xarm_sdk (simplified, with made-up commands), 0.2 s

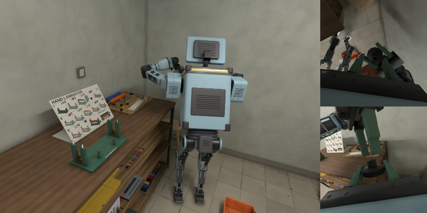R 462 102 192, 0 97 -25, 100 0 0, 55. L 462 119 234, 2 -49 -87, 52 -74 43, 52. Base. Camera -1331 356 719, 91 -1 -41, 1 -100 5
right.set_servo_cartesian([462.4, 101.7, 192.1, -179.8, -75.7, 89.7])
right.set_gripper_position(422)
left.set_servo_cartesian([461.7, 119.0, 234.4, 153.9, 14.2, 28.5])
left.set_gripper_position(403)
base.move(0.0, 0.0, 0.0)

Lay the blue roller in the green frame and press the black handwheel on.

right.set_servo_cartesian([461.7, 94.6, 193.4, -179.9, -74.6, 89.8])
right.set_gripper_position(345)
left.set_servo_cartesian([454.4, 167.3, 244.5, 154.9, 13.7, 35.8])
left.set_gripper_position(416)
base.move(-0.2, 0.1, 0.0)
